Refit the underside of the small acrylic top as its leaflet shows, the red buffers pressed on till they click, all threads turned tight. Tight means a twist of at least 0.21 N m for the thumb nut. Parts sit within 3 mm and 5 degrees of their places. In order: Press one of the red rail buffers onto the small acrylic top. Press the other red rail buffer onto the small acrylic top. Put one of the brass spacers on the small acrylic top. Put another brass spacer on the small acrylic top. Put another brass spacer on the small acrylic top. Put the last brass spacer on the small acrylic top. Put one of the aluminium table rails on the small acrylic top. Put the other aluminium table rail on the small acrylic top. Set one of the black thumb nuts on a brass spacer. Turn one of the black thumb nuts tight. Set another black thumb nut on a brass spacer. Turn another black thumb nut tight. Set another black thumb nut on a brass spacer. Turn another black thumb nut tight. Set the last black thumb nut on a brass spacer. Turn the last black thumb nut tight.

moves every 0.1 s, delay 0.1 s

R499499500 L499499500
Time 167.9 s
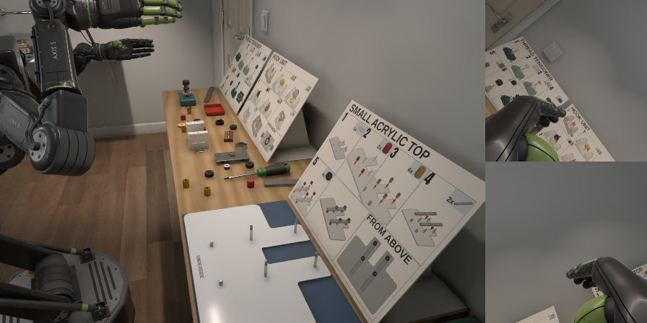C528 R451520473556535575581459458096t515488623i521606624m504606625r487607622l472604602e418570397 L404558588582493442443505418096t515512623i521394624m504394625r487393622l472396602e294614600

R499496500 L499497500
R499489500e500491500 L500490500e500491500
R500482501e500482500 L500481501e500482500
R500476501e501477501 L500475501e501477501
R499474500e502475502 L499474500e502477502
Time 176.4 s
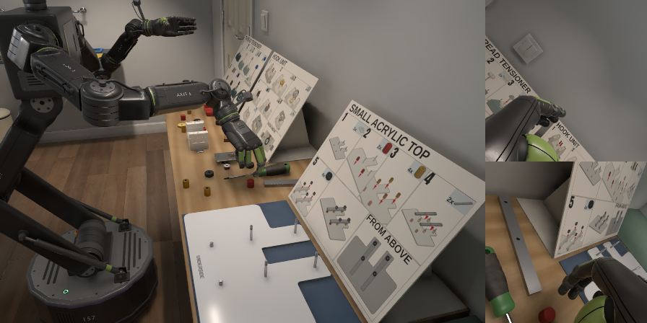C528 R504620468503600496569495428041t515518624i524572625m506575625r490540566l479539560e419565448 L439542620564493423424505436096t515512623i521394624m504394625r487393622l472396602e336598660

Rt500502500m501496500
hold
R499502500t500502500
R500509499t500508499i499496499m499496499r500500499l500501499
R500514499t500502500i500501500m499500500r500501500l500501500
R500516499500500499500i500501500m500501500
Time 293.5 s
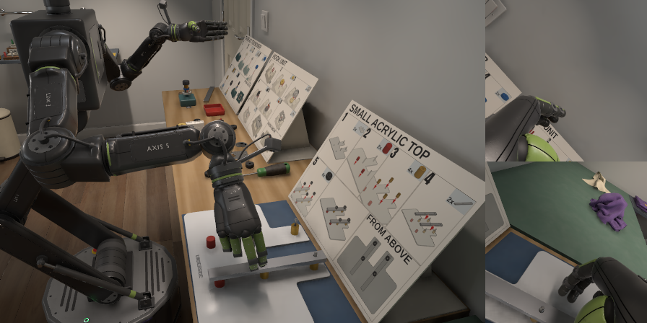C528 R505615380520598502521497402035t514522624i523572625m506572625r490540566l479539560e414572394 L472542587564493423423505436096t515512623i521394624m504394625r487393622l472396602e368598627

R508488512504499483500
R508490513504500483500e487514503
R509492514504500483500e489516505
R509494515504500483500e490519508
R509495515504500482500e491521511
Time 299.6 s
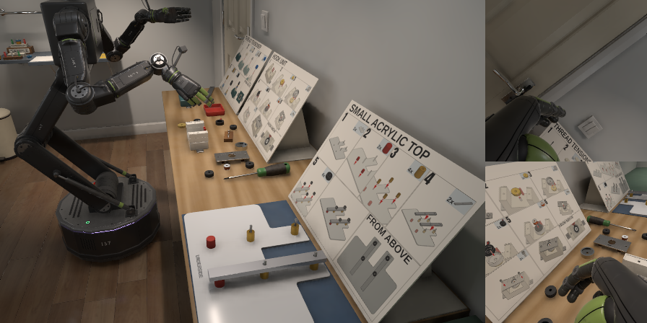C528 R465608584555576534555499416035t514522624i523572625m506572625r490540566l479539560e363595549 L420542727563493423423505436096t515512623i521394624m504394625r487393622l472396602e317598767

R498501549493485508500e526502517
R498501548493485508500e527503521
R498501549493485507500e528503524
R497502549492486507500e527502526
R497501549491486506500
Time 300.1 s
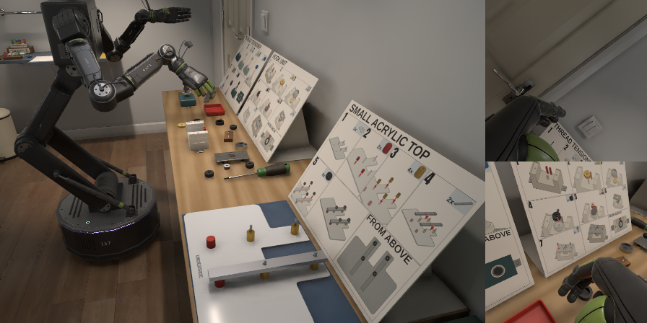C528 R463610611532588535576498435035t514522624i523572625m506572625r490540566l479539560e377596559 L420542727563493423423505436096t515512623i521394624m504394625r487393622l472396602e317598767

R497501549491485506500
R496502549491485505500
R496501549491486504500
R497501550491486504500
R497501550490486504500
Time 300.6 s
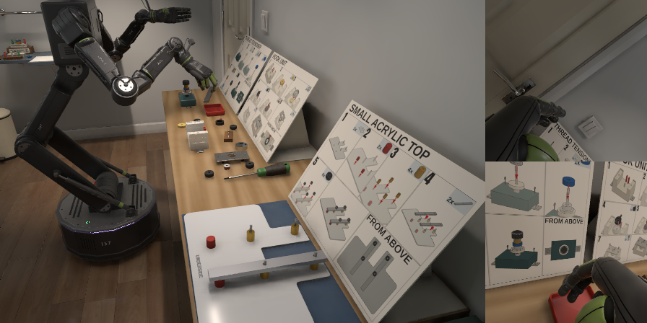C528 R461612637514596525591497458035t514522624i523572625m506572625r490540566l479539560e391596577 L420542727563493423423505436096t515512623i521394624m504394625r487393622l472396602e317598767

R496502549490486503500e521492537
R495502550490486502500e518490537
R495503550490486502500
R495504551492488501500
R496508548494490501500
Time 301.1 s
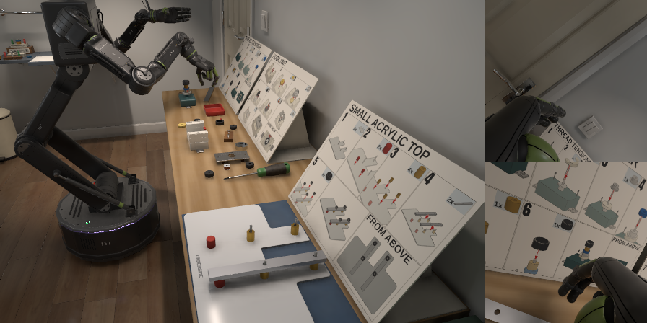C528 R458614664504600507599497484035t514522624i523572625m506572625r490540566l479539560e401592599 L420542727563493423423505436096t515512623i521394624m504394625r487393622l472396602e317598767

R497513535495493500500
R498516519497496499500
R498511506
hold
R499500499
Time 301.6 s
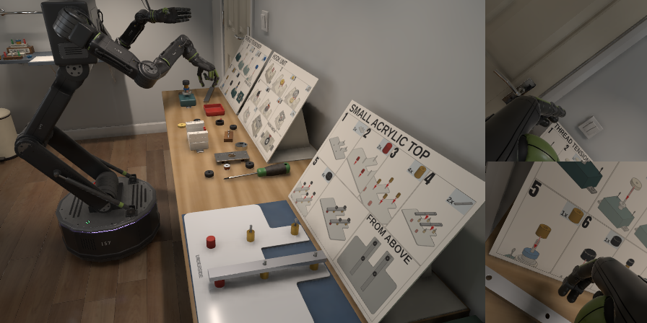C528 R457620680504600499600496496035t514522624i523572625m506572625r490540566l479539560e402591612 L420542727563493423423505436096t515512623i521394624m504394625r487393622l472396602e317598767

hold
R500500498
R500505495
R500512492501500501500
R500515493
